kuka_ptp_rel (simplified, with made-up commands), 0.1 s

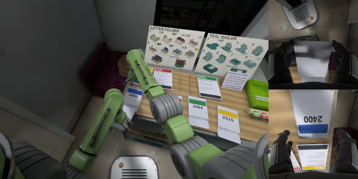R joints -21 20 62 14 40 -119 -11, 586 -11 79, 0 0 -100, 31 95 0, 126, tips 19 -74 147, 18 73 146, -18 74 147, -18 -74 146. L joints -23 -60 96 66 52 -136 -38, 327 85 59, -8 2 -100, 39 92 -2, 99, tips 18 58 147, 18 -58 147, -18 -58 147, -18 55 147. Torso joints 742. Base. Head 0 55. Camera 107 -4 728, 57 0 -82, 0 -100 0

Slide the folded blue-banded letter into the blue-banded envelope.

R: PTP_REL {A1 0.11, A2 0.03, A3 -0.07, A4 0.01, A5 0.03, A6 0.04, A7 -0.12}
L: PTP_REL {A1 -0.12, A2 0.19, A3 0.04, A4 -0.25, A5 0.00, A6 -0.04, A7 0.14}
L: GRIP(83.9)
